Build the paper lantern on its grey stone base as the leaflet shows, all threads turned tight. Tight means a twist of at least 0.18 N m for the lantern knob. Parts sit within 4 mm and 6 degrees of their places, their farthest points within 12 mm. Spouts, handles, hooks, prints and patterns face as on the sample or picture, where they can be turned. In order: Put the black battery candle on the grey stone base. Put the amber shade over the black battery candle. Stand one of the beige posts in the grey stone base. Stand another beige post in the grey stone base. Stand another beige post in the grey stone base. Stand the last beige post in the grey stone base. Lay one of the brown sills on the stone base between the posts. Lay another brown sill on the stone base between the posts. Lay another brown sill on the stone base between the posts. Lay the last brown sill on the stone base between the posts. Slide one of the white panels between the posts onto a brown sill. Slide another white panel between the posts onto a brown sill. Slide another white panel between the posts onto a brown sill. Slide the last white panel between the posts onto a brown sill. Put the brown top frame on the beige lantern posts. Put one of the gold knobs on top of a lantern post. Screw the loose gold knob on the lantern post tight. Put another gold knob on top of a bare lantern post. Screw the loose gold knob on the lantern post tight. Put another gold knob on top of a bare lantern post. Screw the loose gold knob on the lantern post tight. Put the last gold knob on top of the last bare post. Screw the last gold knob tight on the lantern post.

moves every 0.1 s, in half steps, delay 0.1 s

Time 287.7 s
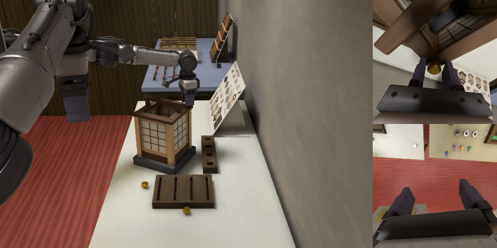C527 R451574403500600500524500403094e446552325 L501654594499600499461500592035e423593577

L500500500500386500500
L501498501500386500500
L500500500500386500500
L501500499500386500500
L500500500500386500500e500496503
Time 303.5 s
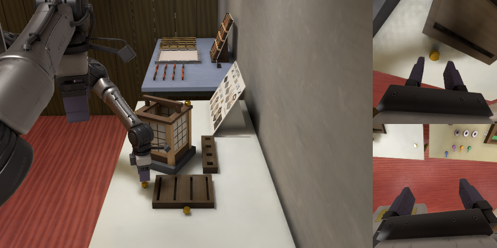C527 R451574403500600500524500403094e446552325 L458706533499600500526500403043e406615579

hold
hold
hold
L500512500
L500526500
L499536499501502499500
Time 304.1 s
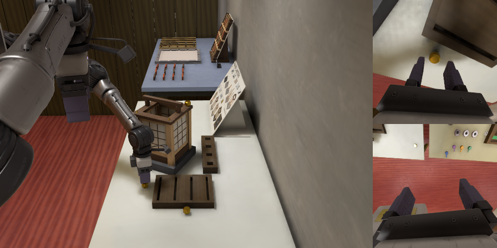C527 R451574403500600500524500403094e446552325 L458708533500600500526500403043e407617578

L500536500
L500528500
L499520501
hold
hold
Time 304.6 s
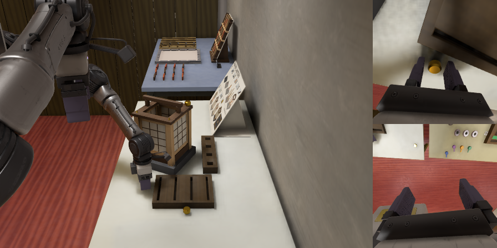C527 R451574403500600500524500403094e446552325 L458716533500600500525500403043e407621575

hold
hold
L500500500500502500473
hold
L500500500500500500500
hold
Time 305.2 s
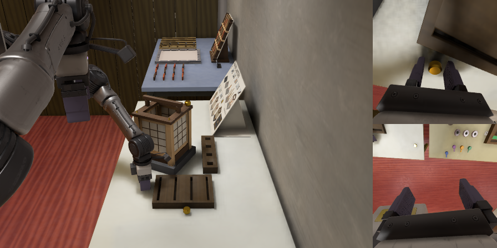C527 R451574403500600500524500403094e446552325 L458716533500600500524500403037e407621575

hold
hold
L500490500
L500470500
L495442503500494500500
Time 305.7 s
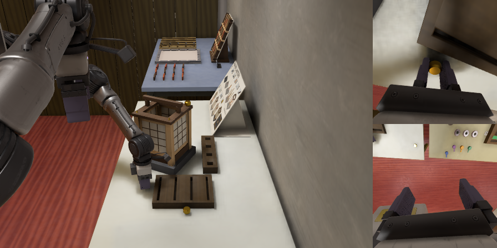C527 R451574403500600500524500403094e446552325 L458716533500600500524500403025e407621575

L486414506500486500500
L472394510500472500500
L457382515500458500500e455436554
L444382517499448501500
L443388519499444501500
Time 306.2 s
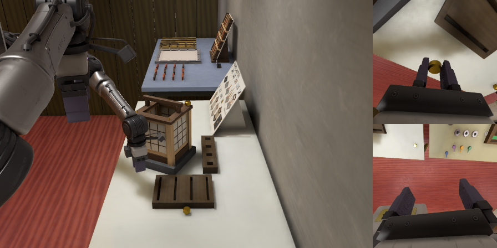C527 R451574403500600500524500403094e446552325 L452693535501600501542500409026e400609585

L443406519499440501500
L446428521500434500500
L448444528499424501500
L454450537500414503500
L461450543501408501500
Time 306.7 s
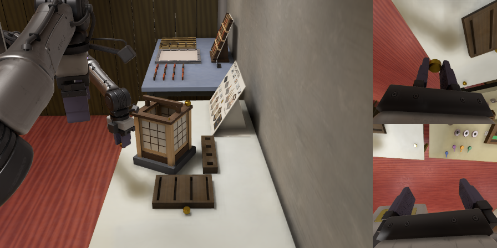C527 R451574403500600500524500403094e446552325 L438671541501600500584500446025e384597595

L467452543500404500500
L476452545500404500500
L487450547500404500500
L501450549500404500500
L513450552500404500500
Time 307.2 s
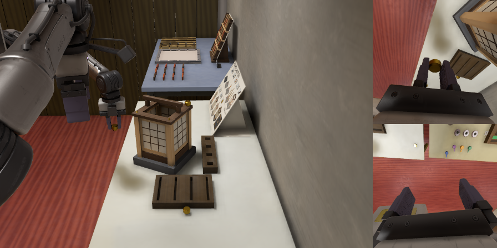C527 R451574403500600500524500403094e446552325 L430658552500600501596500527025e370586599

L527450554500404500500
L539450556500404500500
L549452557500406500500
L554454556500410500500
L554468551500420500500
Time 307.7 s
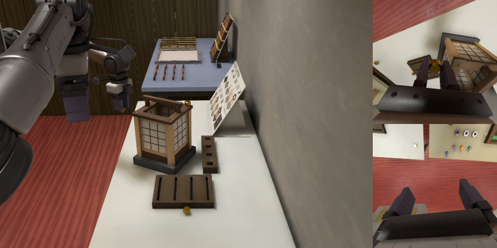C527 R451574403500600500524500403094e446552325 L438645566500600500542500591025e366581600

L548488543500434500500e528504498
L534514531500452500500
L524538521501468499500
L513550512501482499500
L506542505500492500500
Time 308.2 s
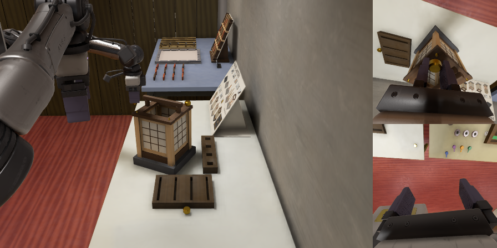C527 R451574403500600500524500403094e446552325 L449644576500600499490500600025e372583600

L501526501
hold
hold
hold
L500502500
L500504503
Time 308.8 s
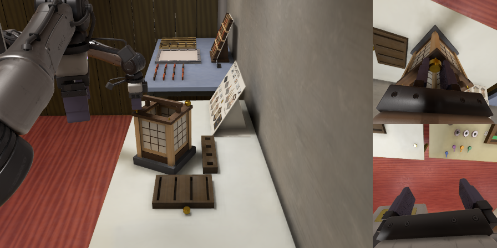C527 R451574403500600500524500403094e446552325 L449651577500600499487500599025e373585599

L500508503501500499500
L499508501
L499510501
L500510500
L500500500
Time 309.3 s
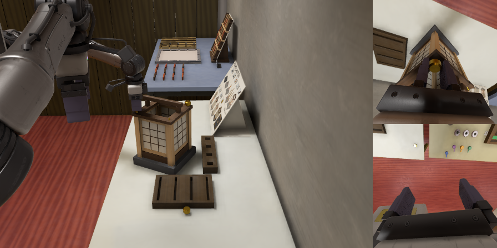C527 R451574403500600500524500403094e446552325 L449652577500600500487501599025e373585599

hold
hold
hold
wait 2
L500494503
L500488503501500501500
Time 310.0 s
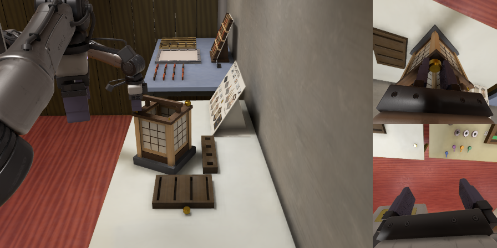C527 R451574403500600500524500403094e446552325 L449652577500600500487500599025e373585599

hold
hold
hold
hold
hold
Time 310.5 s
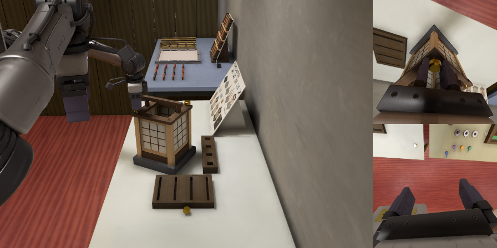C527 R451574403500600500524500403094e446552325 L449651577500600500487500599025e373585599

hold
L500502497500498500500
L498506496
L498510496
L499510499
L500508500
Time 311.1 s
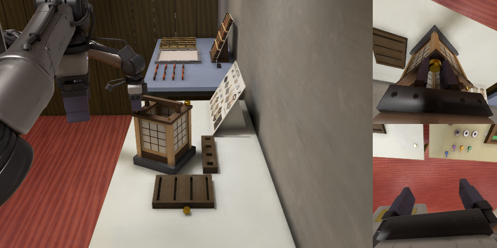C527 R451574403500600500524500403094e446552325 L449652577500600500486500599025e373585599

L500500500
hold
hold
hold
hold
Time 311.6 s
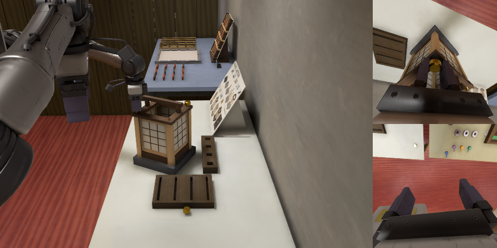C527 R451574403500600500524500403094e446552325 L449652577500600500486500599025e374585599

hold
L500494500
L500490500
L500488500
hold
L499494501
hold
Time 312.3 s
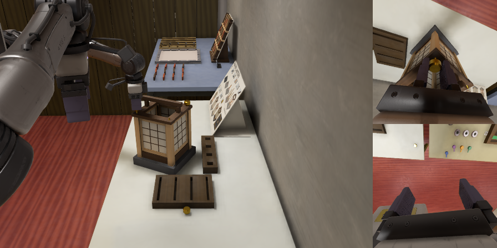C527 R451574403500600500524500403094e446552325 L449651577500600500486500599025e373585599

hold
hold
L500498500
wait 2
L501504501
L501508501
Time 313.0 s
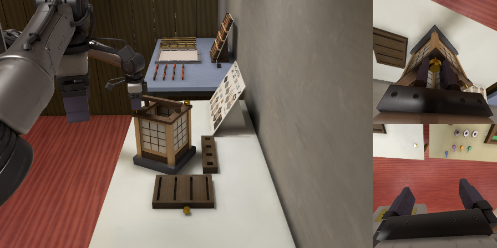C527 R451574403500600500524500403094e446552325 L449651577500600500486500599025e373585599

L500510500
L500510500
L500500500
hold
hold
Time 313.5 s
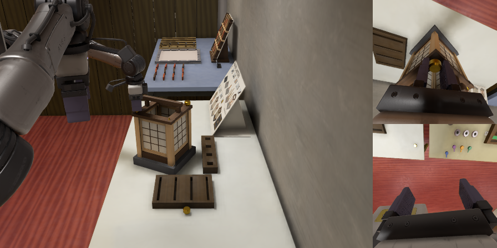C527 R451574403500600500524500403094e446552325 L449652577500600500486500599025e374585599

hold
hold
hold
L499492501
L499488499
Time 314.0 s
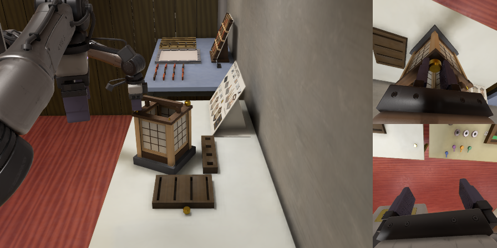C527 R451574403500600500524500403094e446552325 L449652577500600500486500599025e374585599

L500488500
L500492500
hold
hold
hold
L500500500500500497500
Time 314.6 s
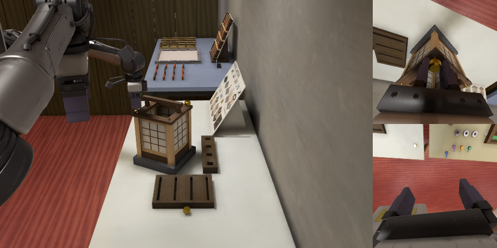C527 R451574403500600500524500403094e446552325 L449650577500600500486500599025e373584599

L501504501
L501508501500500497500
L501510499
L501508499
L500508500
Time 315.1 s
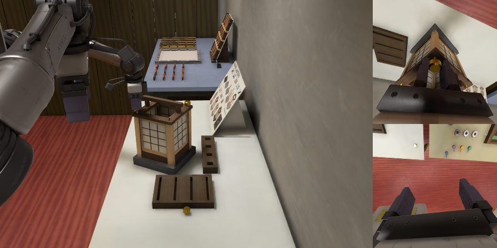C527 R451574403500600500524500403094e446552325 L449651577502600500486500599025e373585599

L500510500
L500510500
L500508500
L500500500
hold
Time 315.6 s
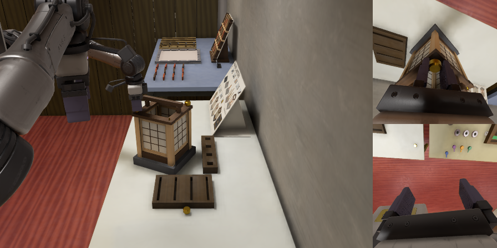C527 R451574403500600500524500403094e446552325 L449652577502600500486500599025e373585599

hold
hold
hold
hold
L499502499500546500500
L499502499500592500500
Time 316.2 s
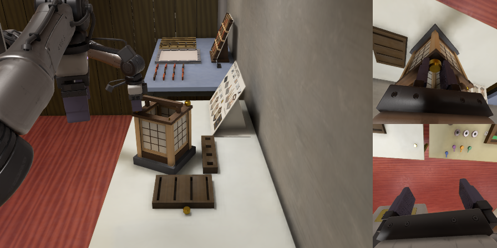C527 R451574403500600500524500403094e446552325 L449652577502600500488500599025e373585599

L499502499499614499500
L500502500499614499500
L500502500500614500500
L500502497500616500500
L499502499500616500500
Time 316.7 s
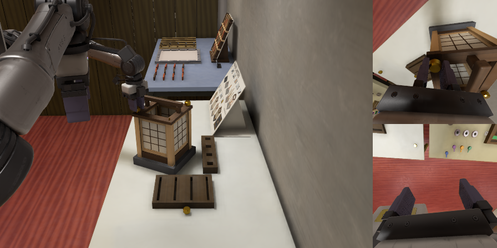C527 R451574403500600500524500403094e446552325 L449652577501600499577500564025e373585599

L499502499500616500500
L500502500500614500500
L500502500499614501500e508496500
L500502500499616501500
L500502500500616500500
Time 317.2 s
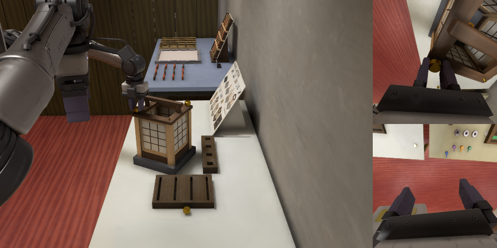C527 R451574403500600500524500403094e446552325 L449652577499600498594500467025e373585599

L500502500500614500500
L500502500500614500500
L500502500500616500500
L500502500500608500500
L500502500501570501500
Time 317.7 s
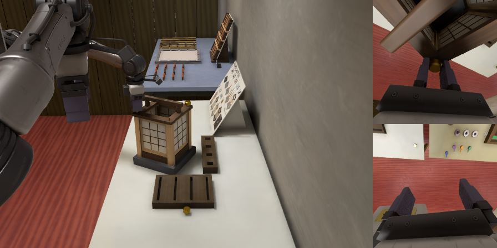C527 R451574403500600500524500403094e446552325 L449653577498600499521500402025e374585599

L500502500501528501500
hold
hold
L500502500500500500510
hold
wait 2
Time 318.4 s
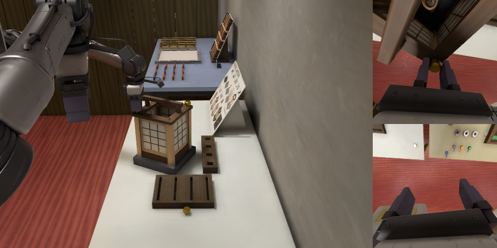C527 R451574403500600500524500403094e446552325 L449653577498600500499500400025e374585599

hold
hold
L500500500500490500500
L500500500500450500500
L500500500500408500500
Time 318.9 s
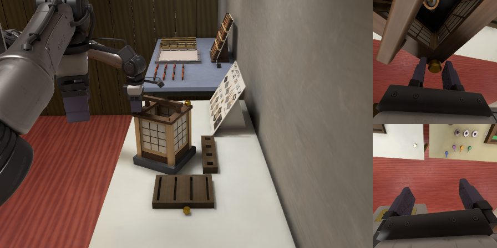C527 R451574403500600500524500403094e446552325 L449653577498600500505500400035e374585599

L500502500500384500500e503496500
L500502500500378500500
L500500500500376500500
L500500500500378500500
L500502500500378500500
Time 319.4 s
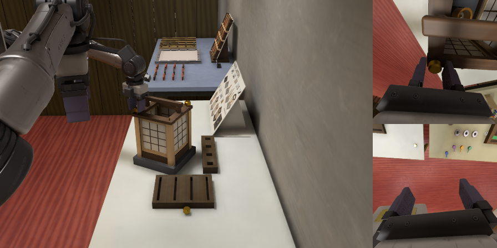C527 R451574403500600500524500403094e446552325 L449653577499600498589500454035e374585599

L500502500500378500500
L500500500500378500500
L500500500500378500500
L501500501500378500500
L501500501500378500500
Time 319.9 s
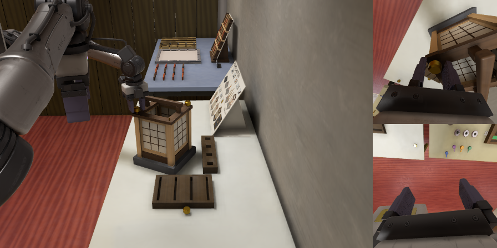C527 R451574403500600500524500403094e446552325 L449653577501600498582500557035e373586599

L500500500500378500500e503498500
L501500499500378500500
L500500500500378500500
L500500500500378500500
L500500500500378500500
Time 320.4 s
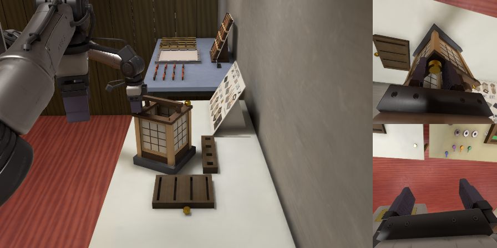C527 R451574403500600500524500403094e446552325 L449653577502600500488500599035e373586599

L500500500500376500500
L500500500500376500500e503500500
L499500501500378500500
L500500500500378500500
L500500500500378500500
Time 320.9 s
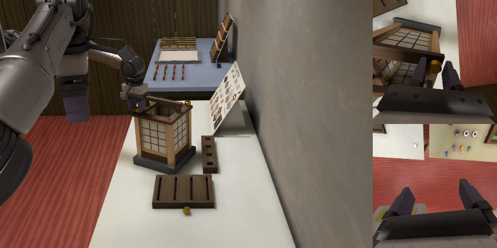C527 R451574403500600500524500403094e446552325 L449653577500600502406500535035e373586599

L500500500500378500500
L499500499500386500500
L499500499501426499500
hold
L500500500500496500500
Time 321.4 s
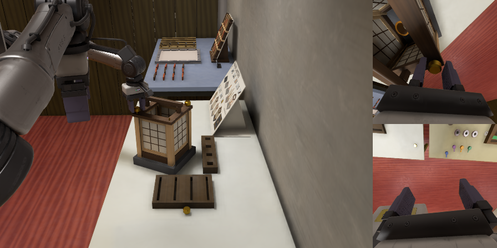C527 R451574403500600500524500403094e446552325 L449653577499600502413500451035e374588599

hold
L501500501500500500480
hold
hold
hold
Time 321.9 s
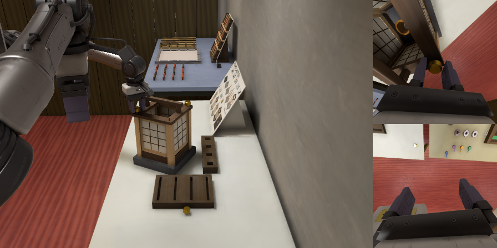C527 R451574403500600500524500403094e446552325 L449653577499600502413500451029e374588599

hold
hold
L500500500500508500500
L500500500500546500500e501490501
L500500500500590500500
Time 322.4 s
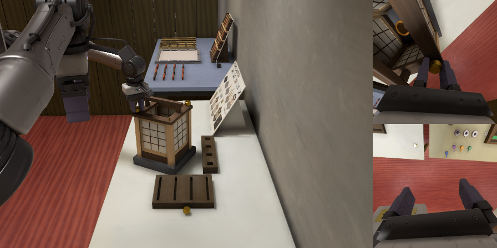C527 R451574403500600500524500403094e446552325 L449653577499600502411500455025e374588599

L500500500500614500500
L500500500500618500500
L500500500499618501500
L500500500499618501500
L500500500500618500500
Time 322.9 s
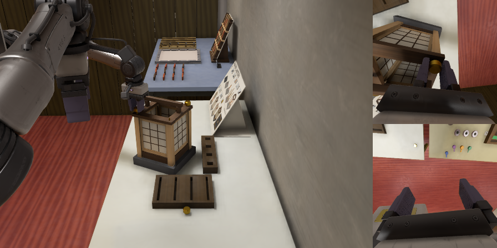C527 R451574403500600500524500403094e446552325 L449653577501600502414500551025e373586599

L499500499500618500500
L500500500501618501500
L500500500501618501500
L500500500501618501500
L500500500500618500500e501492501
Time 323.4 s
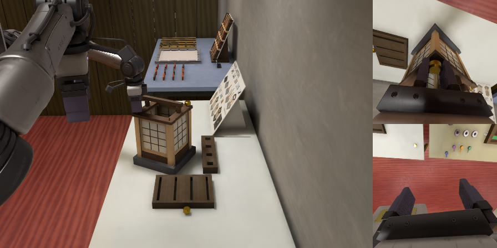C527 R451574403500600500524500403094e446552325 L449653577502600500502500600025e373586599

L500500500500618500500
L500500500500618500500
L500500500501618501500
L500500500501618501500
L499500501500618500500
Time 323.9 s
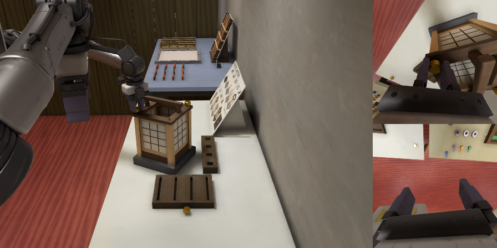C527 R451574403500600500524500403094e446552325 L449653577501600498588500548025e373585599

L499502501500618500500
L499502501500618500500
L500502500501618499500
L500502500501618499500
L500502500500620500500e504492501
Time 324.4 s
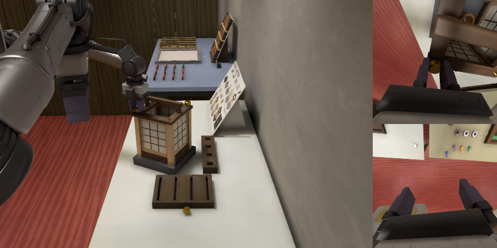C527 R451574403500600500524500403094e446552325 L449654577499600498586500448025e374586599

L500502500500620500500
L500502500500610500500
L500502500500572500500
hold
hold
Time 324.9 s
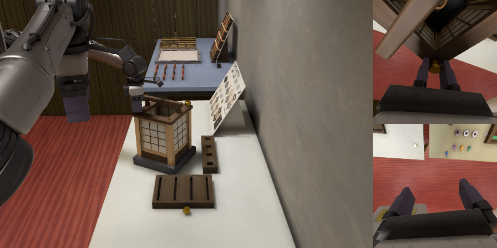C527 R451574403500600500524500403094e446552325 L449654577498600500518500402025e375585599

hold
L500500500500500500510
hold
hold
hold
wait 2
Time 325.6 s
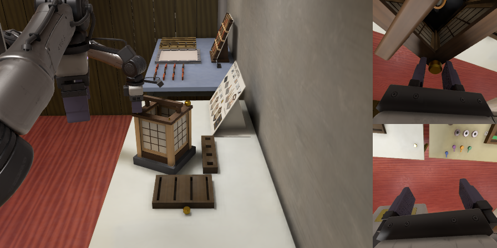C527 R451574403500600500524500403094e446552325 L449654577498600500517500401035e375585599

L500500500500474500500
L501500499500430500500
L501500499500394500500
L499502499500382500500
L500500500501382499500
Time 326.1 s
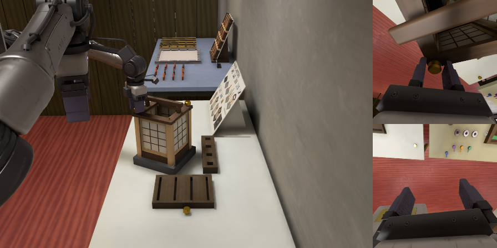C527 R451574403500600500524500403094e446552325 L449654577498600498565500424035e375585599

L500500500500382500500
L500500500500380500500
L500500500500380500500
L500500500500382500500
L500500500500382500500e503494500
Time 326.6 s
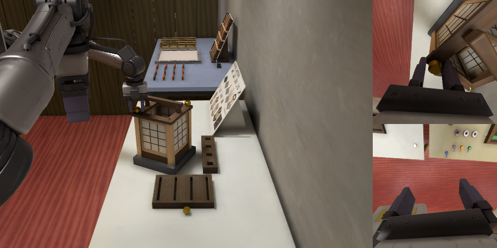C527 R451574403500600500524500403094e446552325 L449654577501600498598500519035e373586599

L501500501500380500500
L501498501500380500500
L500500500500380500500
L500500500500382500500
L500500500500382500500
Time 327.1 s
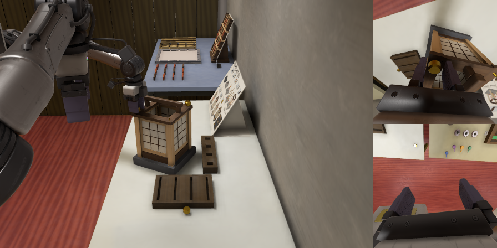C527 R451574403500600500524500403094e446552325 L449654577502600499531500595035e373585599

L500500500500382500500
L500500500500380500500
L500502500500380500500
L500500500500382500500
L500500500500382500500
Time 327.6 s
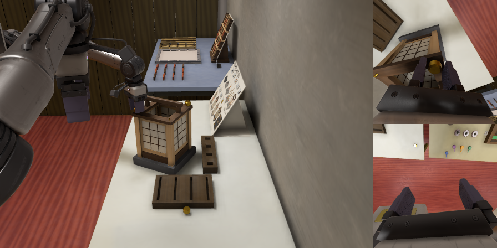C527 R451574403500600500524500403094e446552325 L449654577502600502432500574035e373586599

L499500501500380500500e506498500
L500500500500380500500
L500498500500382500500
L499500499500382500500
L500500500500406500500
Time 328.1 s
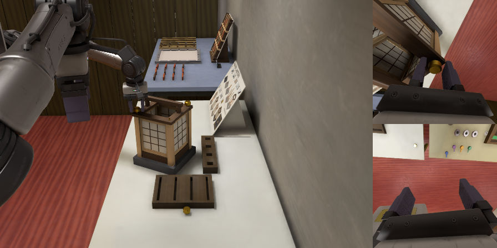C527 R451574403500600500524500403094e446552325 L449654577499600502403500478035e374587599

L500502500500450500500
L500500500
hold
hold
L500500500500502500480
hold
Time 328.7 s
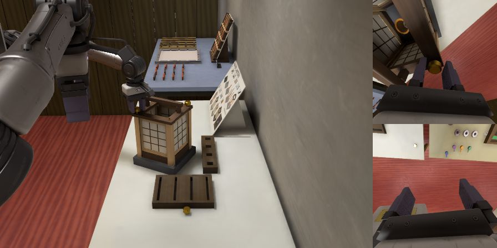C527 R451574403500600500524500403094e446552325 L449654577499600502415500447035e374587599

hold
hold
hold
hold
L500500500500524500500
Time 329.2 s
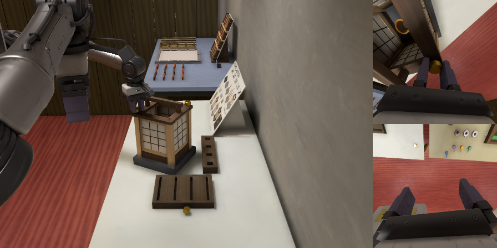C527 R451574403500600500524500403094e446552325 L449654577499600502415500448026e374587599

L500500500500570500500
L500500500500604500500
L500500500500616500500
L500500500500618500500
L500500500500618500500e499492501
